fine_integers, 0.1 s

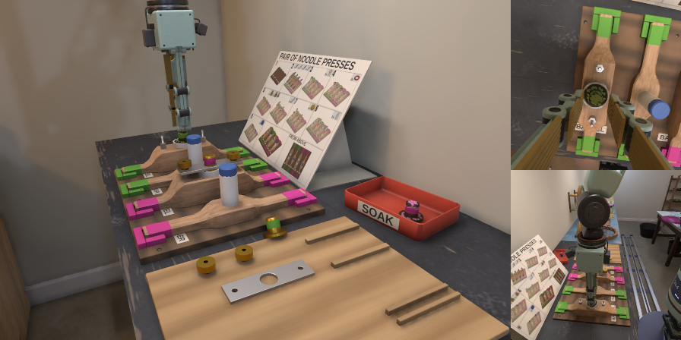R 598 177 121, 0 0 -100, 0 -100 0, 41. Camera 398 -697 329, 38 85 -37, 90 -42 -3
59792,17672,12146,31398,11,-24,4072

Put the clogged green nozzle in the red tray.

59855,17711,9989,31411,-12,22,4071
